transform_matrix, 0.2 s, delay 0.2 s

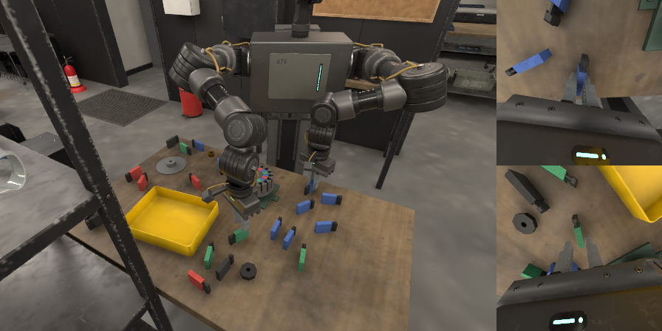R 628 -166 70, 0 0 -100, -77 -63 0, 25. L 399 63 27, 0 0 -100, -66 -75 0, 11. Base. Camera 1118 -101 641, -80 -7 -60, -8 100 -1
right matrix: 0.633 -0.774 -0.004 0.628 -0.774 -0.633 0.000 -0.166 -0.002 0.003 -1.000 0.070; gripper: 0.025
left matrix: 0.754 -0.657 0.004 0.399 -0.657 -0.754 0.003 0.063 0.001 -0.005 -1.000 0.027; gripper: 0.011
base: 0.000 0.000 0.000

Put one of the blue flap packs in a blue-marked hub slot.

right matrix: 0.633 -0.774 -0.004 0.628 -0.774 -0.633 0.000 -0.166 -0.002 0.003 -1.000 0.069
left matrix: 0.742 -0.670 0.004 0.399 -0.670 -0.742 0.003 0.061 0.001 -0.004 -1.000 0.062; gripper: 0.000
